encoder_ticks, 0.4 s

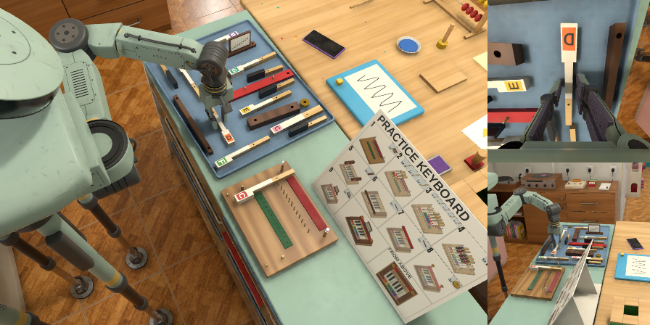R joints -89 102 84 129 -103 -87 -130, 561 143 36, 0 0 -100, -100 1 0, 25. Torso joints 536. Base. Camera 293 -545 1012, 23 45 -86, 89 -46 0
1031,3208,3003,3521,874,1059,573,25,536,0,0,2048

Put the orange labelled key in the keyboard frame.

1031,3208,3003,3521,874,1059,573,0,536,0,0,2048
